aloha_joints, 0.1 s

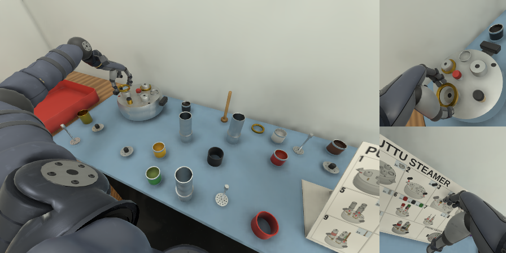R joints 97 90 -75 120 -97 77 -149, 451 -400 239, 0 0 -100, 100 0 0, 96, tips 15 -12 123, 21 106 124, 4 106 125, -13 107 122, -28 104 102. L joints 40 87 -32 64 102 -62 -28, 477 688 146, 0 -1 -100, -100 0 0, 53, tips 14 -10 124, 23 -77 126, 6 -77 125, -10 -43 56, -22 -42 51. Torso joints 620. Base. Head 35 45. Camera 117 48 534, 58 40 -71, 57 -82 0
[0.692, 1.523, -0.558, 1.109, 1.774, -1.090, -0.491, 0.55, 0.014, -0.010, 0.124, 0.023, -0.077, 0.126, 0.006, -0.077, 0.125, -0.010, -0.043, 0.056, -0.022, -0.042, 0.051, 1.695, 1.569, -1.304, 2.098, -1.702, 1.351, -2.599, 1.00, 0.015, -0.012, 0.123, 0.021, 0.106, 0.124, 0.004, 0.106, 0.125, -0.013, 0.107, 0.122, -0.028, 0.104, 0.102, 0.620, 0.000, 0.000, 0.000, 0.612, 0.787]

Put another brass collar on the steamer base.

[0.672, 1.528, -0.569, 1.113, 1.783, -1.056, -0.494, 0.39, 0.014, -0.021, 0.123, 0.023, -0.072, 0.125, 0.006, -0.072, 0.125, -0.010, -0.043, 0.056, -0.021, -0.041, 0.052, 1.694, 1.569, -1.304, 2.098, -1.702, 1.351, -2.599, 1.00, 0.015, -0.012, 0.123, 0.021, 0.106, 0.124, 0.004, 0.106, 0.125, -0.013, 0.107, 0.122, -0.028, 0.104, 0.102, 0.620, 0.000, 0.000, 0.000, 0.611, 0.787]
